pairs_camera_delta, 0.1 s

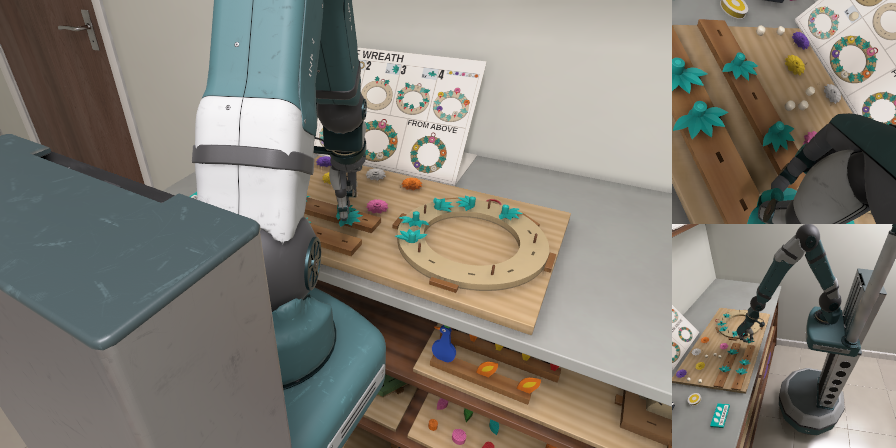R 17 -25 923, 2 94 35, 17 -35 92, 3, tips 15 34 124, 16 59 125, 6 44 64. Base. Camera 595, -3 -83 -56

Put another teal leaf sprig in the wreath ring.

position x=+61 y=+14 z=-26 rotation rx=+0.0 ry=+4.7 rz=+0.7 grip=-3 thumb thumb_x=+1 thumb_y=+7 thumb_z=-2 index index_x=+1 index_y=-5 index_z=-2 middle middle_x=+0 middle_y=+0 middle_z=+0 | base forward=+0 left=+0 turn_left=+0.0
